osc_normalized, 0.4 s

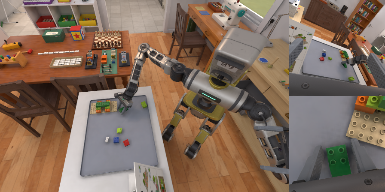R 360 -456 24, 51 -14 -85, -26 -97 0, 47. L 329 213 431, 49 -87 -7, -81 -49 32, 110. Base. Camera 676 -11 869, -49 -36 -79, -61 79 2

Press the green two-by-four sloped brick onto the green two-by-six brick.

[0.000, 0.003, -0.002, 0.000, 0.000, 0.000, 1.00, 0.000, 0.000, 0.000, 0.000, 0.000, 0.000, -1.00, 0.000, 0.000, 0.000]
